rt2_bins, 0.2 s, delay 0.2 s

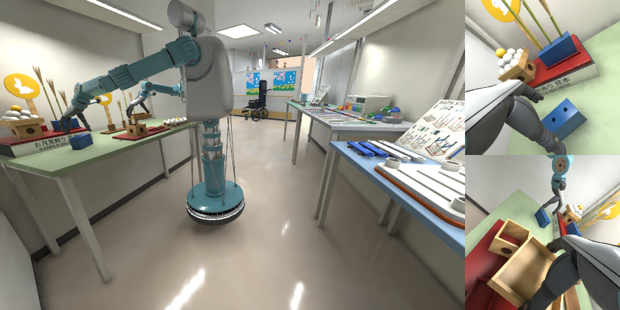R 529 -83 866, -1 0 -100, 65 76 -1, 96, tips 16 -20 119, 21 113 120, 4 111 123. L 702 243 839, 0 -1 -100, -99 -15 0, 95, tips 15 9 124, 21 -99 126, 4 -103 126. Base. Camera -155 1148 1036, 1 -93 -37, -100 -1 -1

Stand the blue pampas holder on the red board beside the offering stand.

0 121 160 128 127 128 152 0 128 128 128 128 128 128 128 128 128 128 128 128 128 128 128 1 128 128 128 128 128 128 128 128 128 128 128 128
